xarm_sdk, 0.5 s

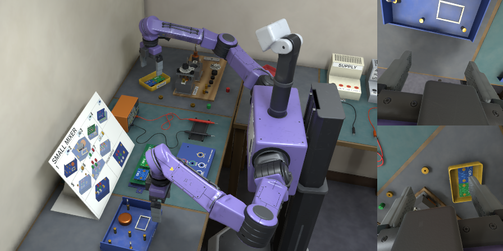R 567 -447 154, 0 0 -100, 77 -63 0, 94. L 417 327 132, 0 0 -100, -15 -99 0, 94. Base. Camera 276 1250 1246, 5 -77 -64, -100 -9 3
right.set_servo_cartesian([567.1, -447.5, 153.9, -179.9, -0.2, 50.7])
right.set_gripper_position(846)
left.set_servo_cartesian([416.7, 327.3, 132.2, -179.9, 0.0, -8.5])
left.set_gripper_position(850)
base.move(0.0, 0.0, 0.0)

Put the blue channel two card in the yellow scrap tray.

finish()
